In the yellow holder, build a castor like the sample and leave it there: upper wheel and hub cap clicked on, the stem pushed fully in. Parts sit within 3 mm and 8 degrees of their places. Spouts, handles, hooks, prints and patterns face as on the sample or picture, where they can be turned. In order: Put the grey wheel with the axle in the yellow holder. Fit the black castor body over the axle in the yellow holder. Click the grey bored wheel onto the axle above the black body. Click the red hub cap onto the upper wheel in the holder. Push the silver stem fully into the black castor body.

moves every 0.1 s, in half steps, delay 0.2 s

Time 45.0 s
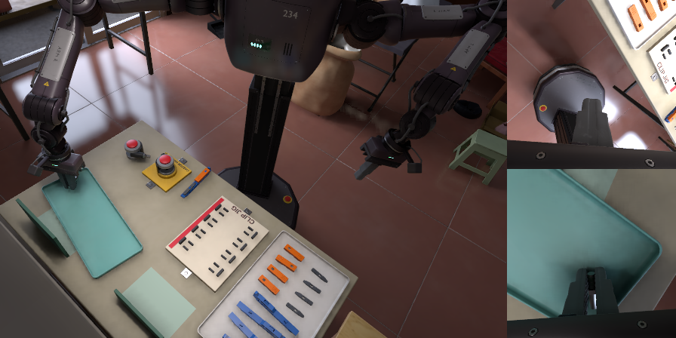C550 R384724404498600490402500518008e405609468 L594676392466594497407466486000e660586451

Le502524497
R502492501 L493500503496512502500
R502484501 L482502505491530506500
R501474503 L468504510485556512500
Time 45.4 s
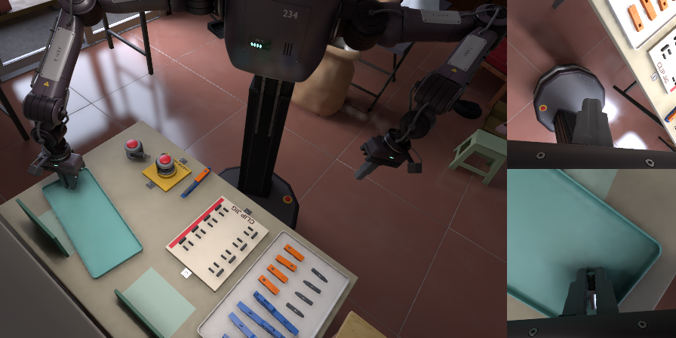C550 R384724404498600490402500518008e405609468 L593676392466594497407465487000e661592452

R502464504500502500500 L452506512478580517500
R510452506500504500500 L441508515473596521500
R519446514500506500500 L439508518471602520500
R524454518500514500500 L439508518470602521500
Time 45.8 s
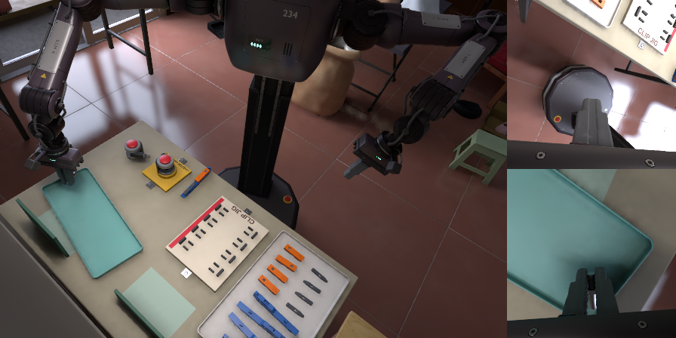C550 R385717405498599490402500519008e404607470 L584677394456590504417458537000e661594448

R524468518501524498500 L438510520470604521500
R524482518501534498500 L432512519466600528500
R526488519503542499500 L423510518461594539500
R532492525504548498500 L416510521459590547500e473540452
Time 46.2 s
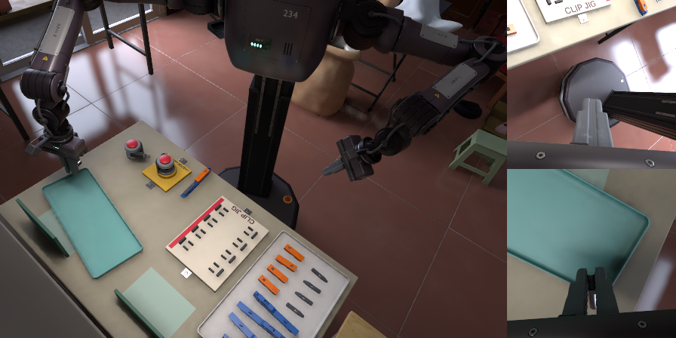C550 R390709408497600491405500533008e403604478 L570679397451585522479465591000e658604435

R539496529501548498500 L415510522459588550500e464542444
R544498532501548498500 L415510522458588549500e454548438
R546498531501548498500 L415514522458588549500e441552432
R546498531501548498500 L412514520455586552500e436548436
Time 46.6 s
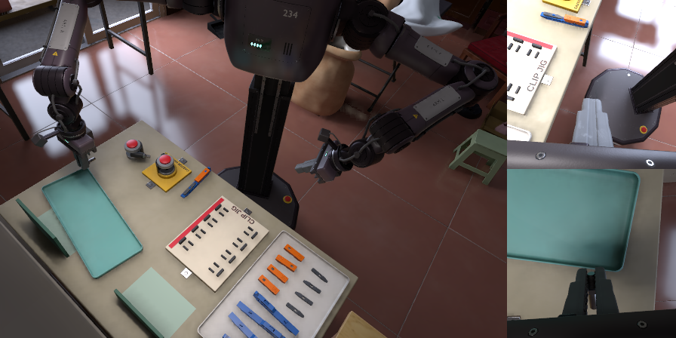C550 R397707414495600494423500564008e402604483 L551682401442574535552500586000e651614423

R546500531502548497500 L407512520453578560500e437542446
R545500533502548497500 L404512522451572566500
R547498534501548498500 L402512524451568571500
R548498532501548498500 L401512523452568574500
